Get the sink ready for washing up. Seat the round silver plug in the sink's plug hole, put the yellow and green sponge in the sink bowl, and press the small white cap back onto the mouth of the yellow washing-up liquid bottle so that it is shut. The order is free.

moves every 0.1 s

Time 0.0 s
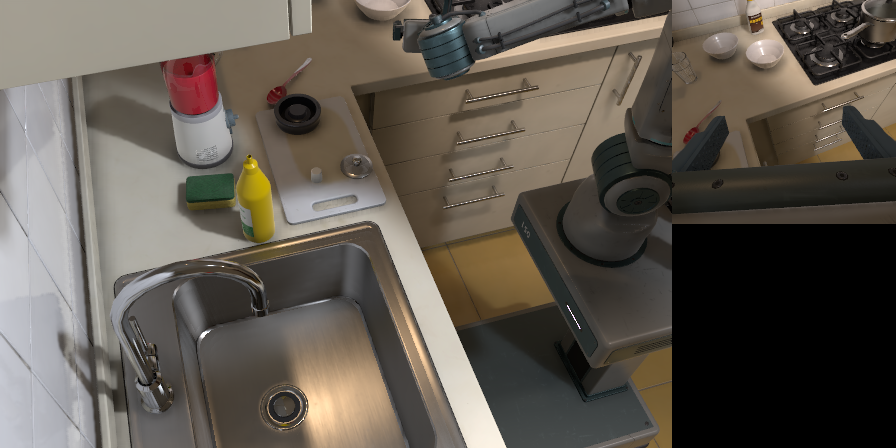C554 R543691494505550586600498496110e621627439

hold
R499503499499499500500
R497507498499497500492
R493516497498494499500
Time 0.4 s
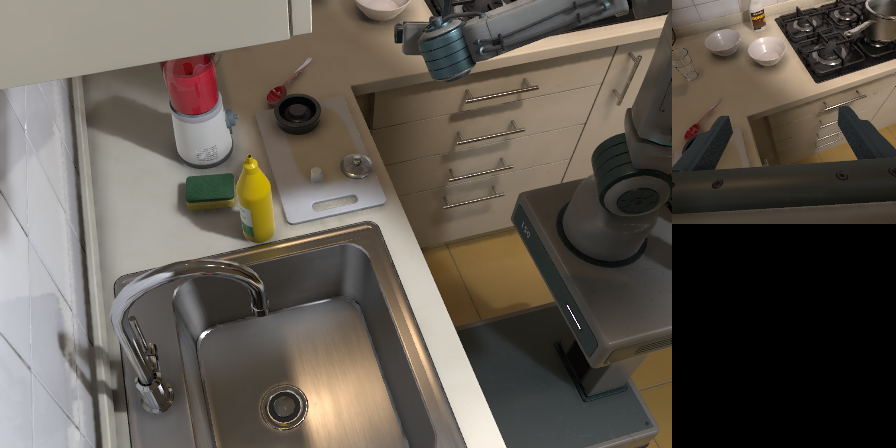C554 R543693494502551586600498498102e621627439

R488526495496490498492
R484535493494486498500
R481540491493483498492
R481542490492482498500
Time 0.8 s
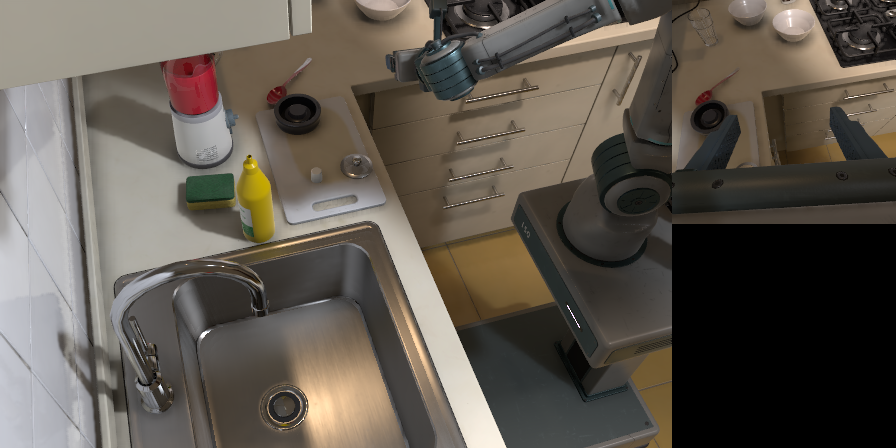C554 R536707491488558580598496518086e619627439

R480543489492482497493
R481543490492483497500
R481543490493483498492
R481543490493482498500
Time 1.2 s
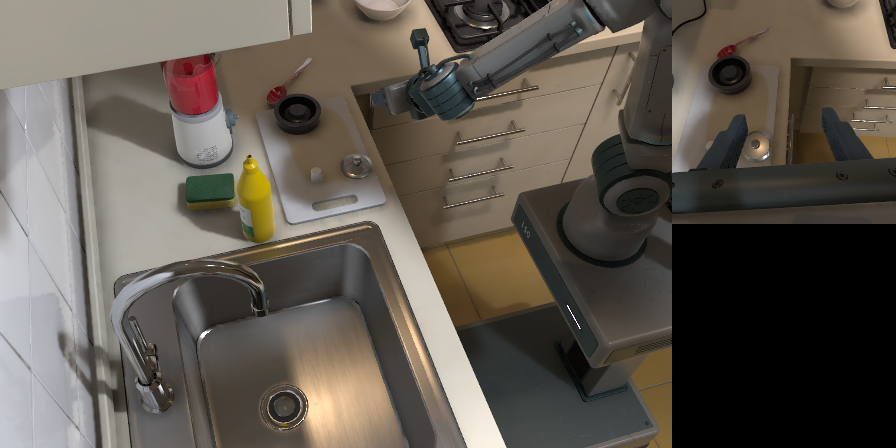C554 R528724487472566569591496541071e612627440

R481543489492482498492
R481544489492482498500
R481546490492483498494
R483546493494485498500
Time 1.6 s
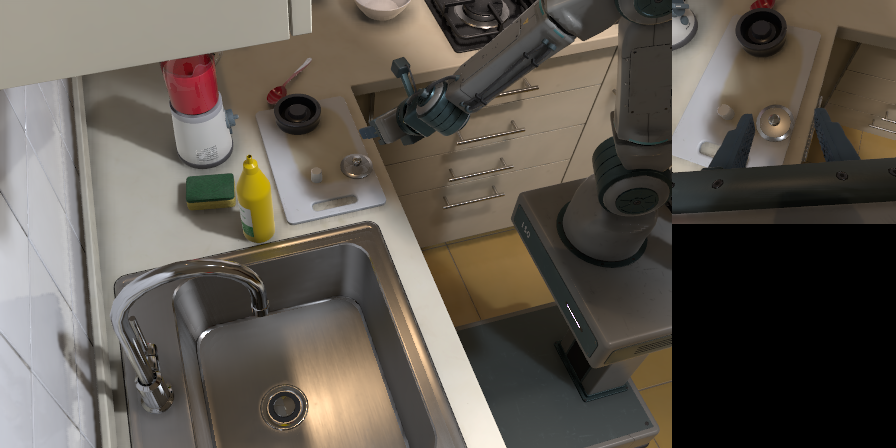C554 R521742483459574553579498562057e601630442

R484545497495488498500
R488537500497493499500
R493526502498497500500
R496513501
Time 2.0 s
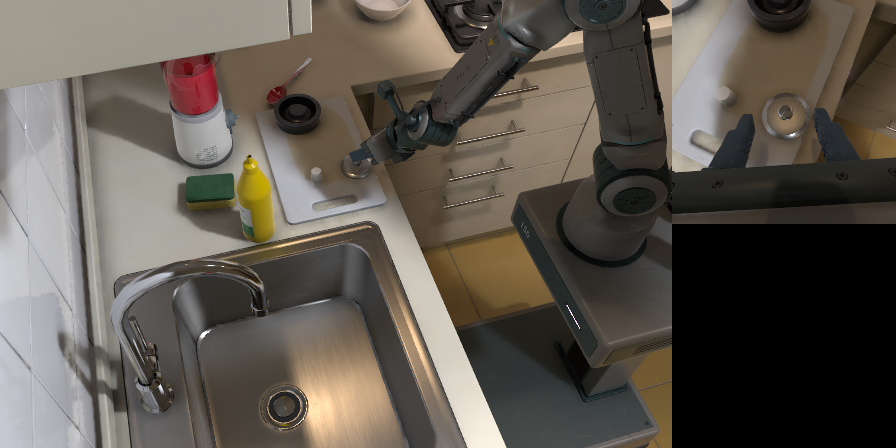C554 R517756483456577547573500568057e587635445

R499504500500499500497
R500500500500500500497
hold
hold
hold
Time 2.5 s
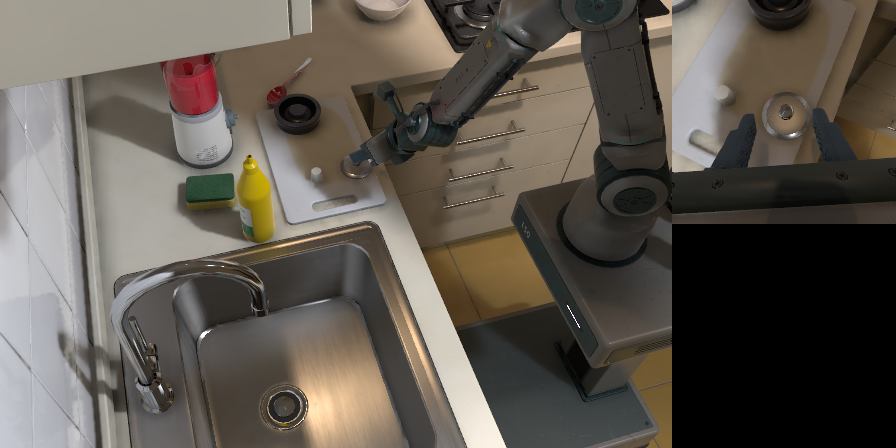C554 R517756483456577547573500569054e586635446

hold
R498503502500500500497
R496508504500500500487
R493516508
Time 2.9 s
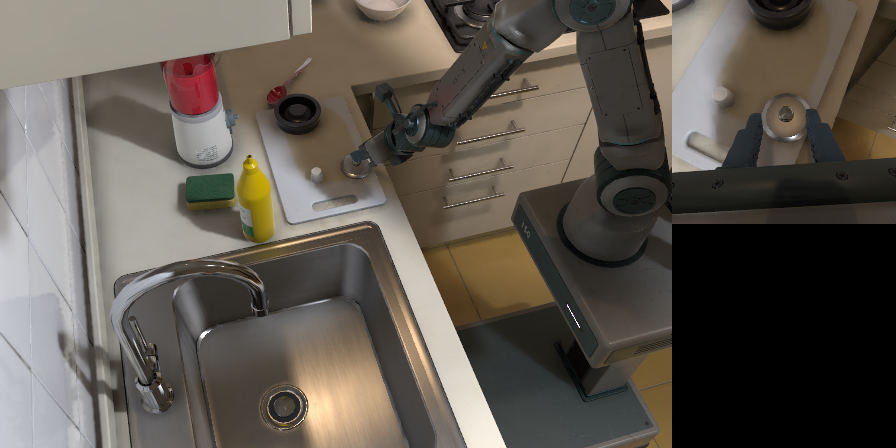C554 R516758484456577547573500569041e584636446

R492522510500500500496
R492526510
R492525508
R494519506
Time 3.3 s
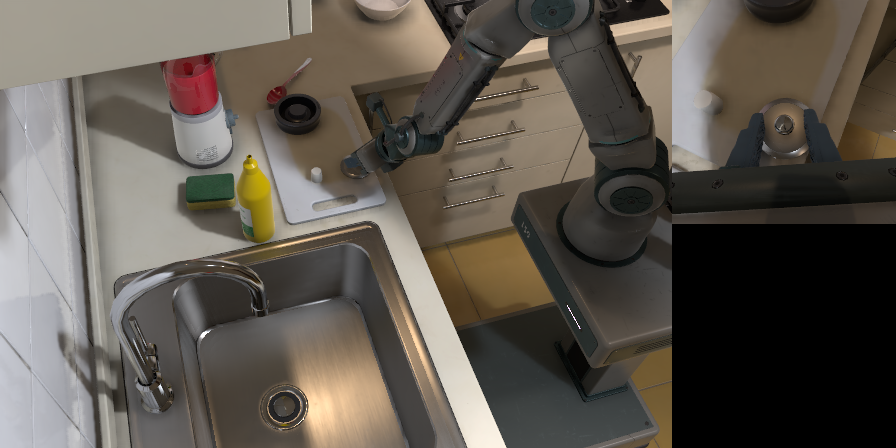C554 R512768487456577547573500569037e575642451

R497513504
hold
R500502500
R500501500
R500501500500500500463
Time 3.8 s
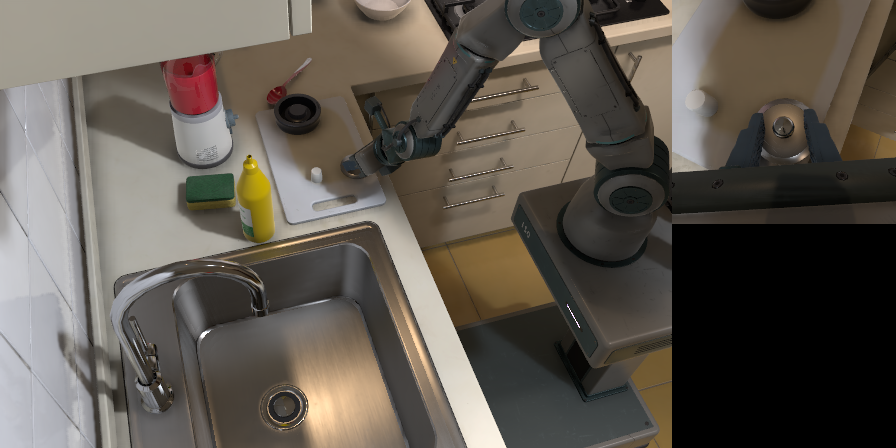C554 R512770488456577547573500569037e572644453

hold
R500501500
hold
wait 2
R500494499
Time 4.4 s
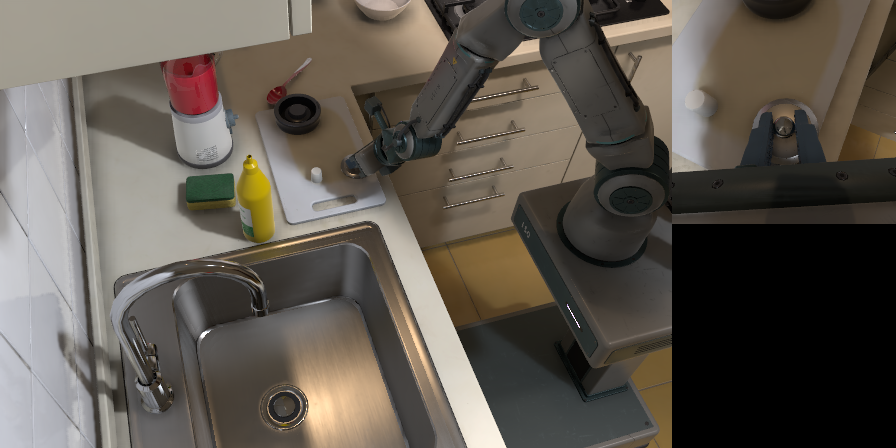C554 R512770488456577547573500569020e572644453

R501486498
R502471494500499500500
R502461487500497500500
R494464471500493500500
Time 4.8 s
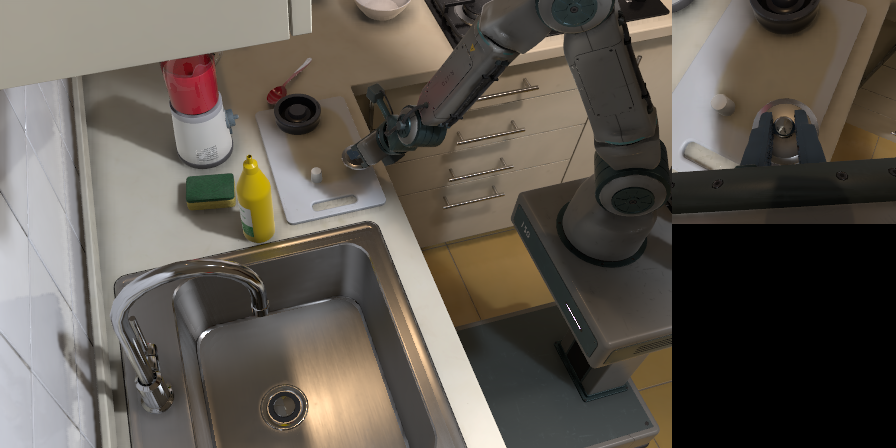C554 R512758485455577545571500571020e580638448

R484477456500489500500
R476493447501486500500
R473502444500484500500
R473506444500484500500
